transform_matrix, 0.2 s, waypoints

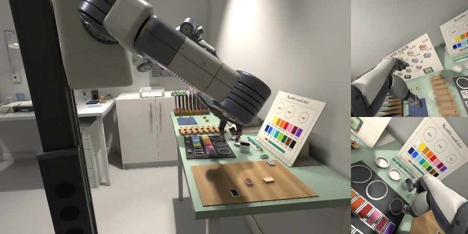R 511 -52 67, 0 0 -100, 99 -15 0, 26, tips 15 19 124, 15 75 126, 7 44 74, -10 40 66, -21 40 59. L 569 258 349, 0 0 -100, -100 0 0, 96, tips 15 12 123, 21 -106 124, 4 -106 125, -13 -107 122, -28 -104 102. Base. Camera 36 -726 398, 32 91 -28, 94 -34 -3
right matrix: 0.149 0.989 -0.003 0.511 0.989 -0.149 -0.005 -0.052 -0.005 -0.002 -1.000 0.067; gripper: 0.026; thumb: 0.015 0.019 0.124; index: 0.015 0.075 0.126; middle: 0.007 0.044 0.074; ring: -0.010 0.040 0.066; little: -0.021 0.040 0.059
left matrix: 0.000 -1.000 0.000 0.569 -1.000 0.000 -0.001 0.258 0.001 0.000 -1.000 0.349; gripper: 0.096; thumb: 0.015 0.012 0.123; index: 0.021 -0.106 0.124; middle: 0.004 -0.106 0.125; ring: -0.013 -0.107 0.122; little: -0.028 -0.104 0.102
base: 0.000 0.000 0.000

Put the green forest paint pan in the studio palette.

right matrix: 0.141 0.990 0.000 0.553 0.990 -0.141 -0.004 -0.088 -0.004 0.000 -1.000 0.067; thumb: 0.015 0.018 0.124; index: 0.015 0.076 0.126; ring: -0.010 0.040 0.065; little: -0.021 0.039 0.057
left matrix: 0.001 -1.000 0.000 0.570 -1.000 -0.001 0.000 0.258 0.000 0.000 -1.000 0.348
